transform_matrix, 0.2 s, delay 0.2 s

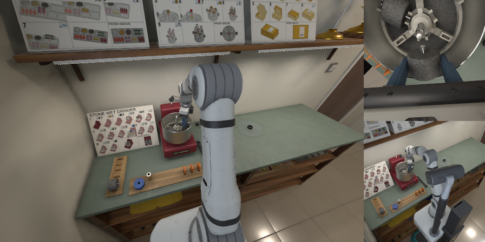R 587 -60 234, 0 0 -100, 86 -51 0, 55. Base. Camera 7 127 731, 75 -21 -63, -27 -96 0
matrix: 0.511 0.859 0.003 0.587 0.859 -0.511 -0.004 -0.060 -0.002 0.004 -1.000 0.234; gripper: 0.055
base: 0.000 0.000 0.000

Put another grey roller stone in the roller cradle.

matrix: 0.511 0.859 0.004 0.586 0.859 -0.511 -0.004 -0.059 -0.002 0.006 -1.000 0.198; gripper: 0.044
